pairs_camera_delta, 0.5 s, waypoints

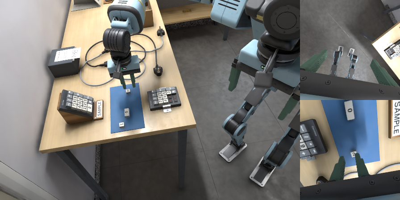R -83 -61 856, 11 63 76, -98 17 0, 26. L 237 -3 482, 10 63 77, -68 -52 52, 110. Base. Camera 663, -10 -63 -77

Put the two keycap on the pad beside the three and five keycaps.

R: position x=-9 y=+4 z=+10 rotation rx=-0.1 ry=-2.5 rz=-2.8 | L: position x=+0 y=+0 z=+0 rotation rx=+0.0 ry=+0.1 rz=-0.1 | base forward=+0 left=+0 turn_left=+0.0
